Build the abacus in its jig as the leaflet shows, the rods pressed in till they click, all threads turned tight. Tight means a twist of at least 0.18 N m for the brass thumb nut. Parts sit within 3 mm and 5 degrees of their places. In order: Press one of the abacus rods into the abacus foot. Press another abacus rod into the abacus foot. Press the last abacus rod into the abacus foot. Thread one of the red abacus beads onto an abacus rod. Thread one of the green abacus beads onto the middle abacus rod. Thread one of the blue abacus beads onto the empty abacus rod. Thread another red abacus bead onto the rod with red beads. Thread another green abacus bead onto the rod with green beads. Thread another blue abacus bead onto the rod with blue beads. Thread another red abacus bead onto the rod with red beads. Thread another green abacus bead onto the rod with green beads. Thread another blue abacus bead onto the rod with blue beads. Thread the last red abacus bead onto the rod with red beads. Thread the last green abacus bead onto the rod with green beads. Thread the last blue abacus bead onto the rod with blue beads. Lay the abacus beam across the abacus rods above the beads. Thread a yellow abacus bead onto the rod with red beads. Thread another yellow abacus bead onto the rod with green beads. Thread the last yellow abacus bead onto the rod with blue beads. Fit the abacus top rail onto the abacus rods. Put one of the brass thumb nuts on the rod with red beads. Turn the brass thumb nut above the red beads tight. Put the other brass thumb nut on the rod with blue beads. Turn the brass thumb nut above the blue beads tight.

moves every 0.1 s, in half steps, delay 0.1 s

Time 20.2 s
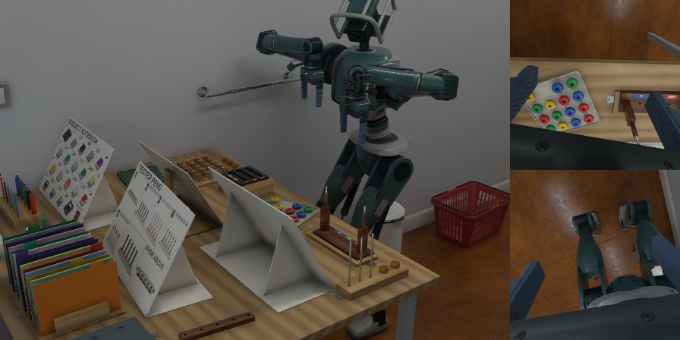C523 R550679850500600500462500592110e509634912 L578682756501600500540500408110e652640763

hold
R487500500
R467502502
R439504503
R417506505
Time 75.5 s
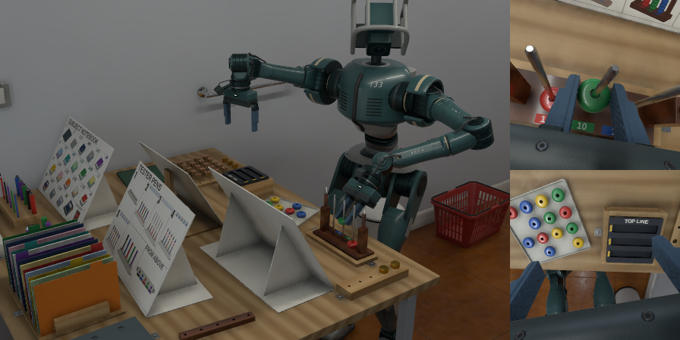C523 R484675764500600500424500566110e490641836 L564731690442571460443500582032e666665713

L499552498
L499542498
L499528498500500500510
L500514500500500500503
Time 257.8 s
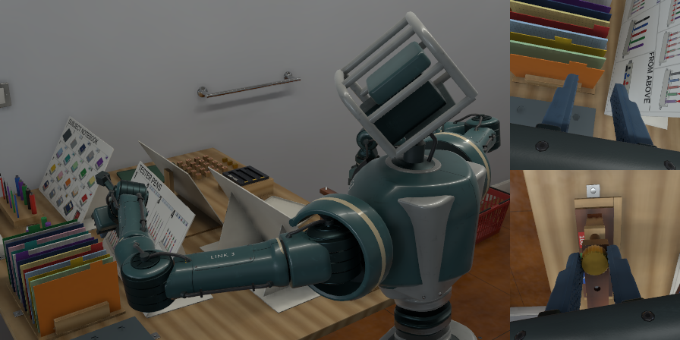C523 R577707674500600500417500445026e645639643 L413680584462571560585500553035e455645479

R500500500500608500500
R500500500500608500500
R499500498499608498500
R499500498499606498500
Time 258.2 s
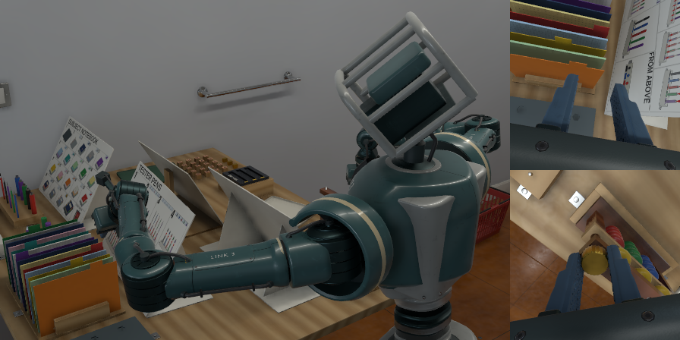C523 R577707674500600500402500518026e645639643 L413680584462571560585500553035e455645479

R499500498500608500500
R500500500500608500500
R500500500500608500500
R500500500500600500510
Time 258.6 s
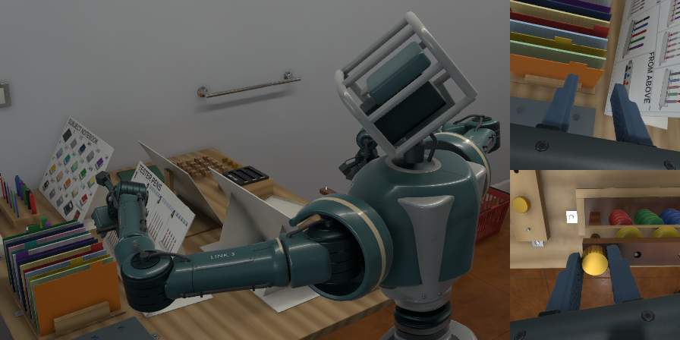C523 R577707674500600500442500581026e645640643 L413680584462571560585500553035e455645479

R500500500500566500505
hold
R500500500
R500500500500492500500e498492501 Le498500501
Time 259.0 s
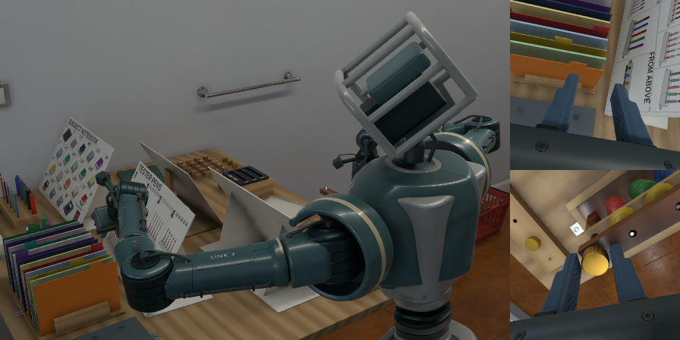C523 R577707674500600500477500597031e645640643 L413680584462571560585500553035e455645479

R500500500500456500500
R498498501500418500500
R500500500500396500500
R500500500500392500500
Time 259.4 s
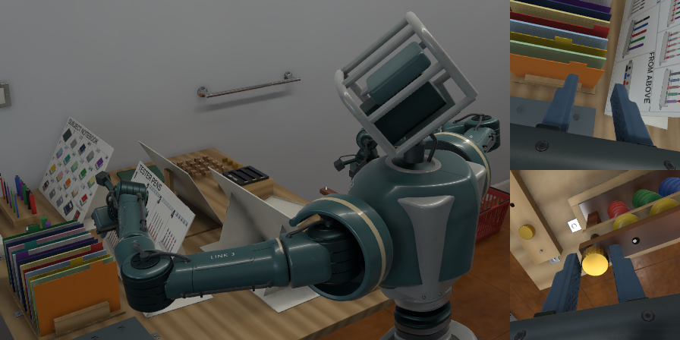C523 R577707674500600500450500587031e645639643 L413680584462571560585500553035e455645479

R502500499500392500500
R500500500500392500500
R500500500500394500500
R500500500500392500500
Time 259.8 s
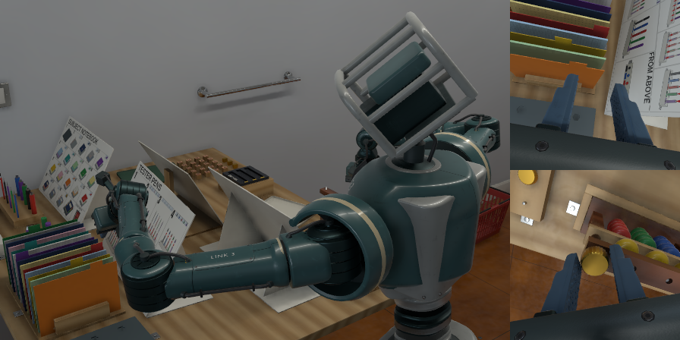C523 R577707674500600500402500518031e645639643 L413680584462571560585500553035e455645479

R500500500500392500500
R500500500498392501500
R500500500498394501500
R500500500500392500500
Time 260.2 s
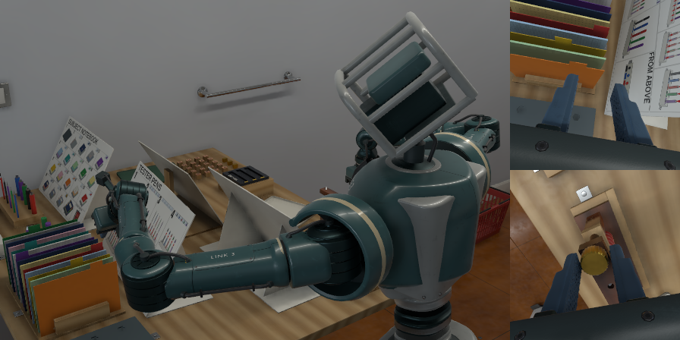C523 R577707674500600500417500445031e645639643 L413680584462571560585500553035e455645479

R500500500501394502500
R500500500501392502500
R500500500500394500500e498494501 Le498500501
R500500500500394500500
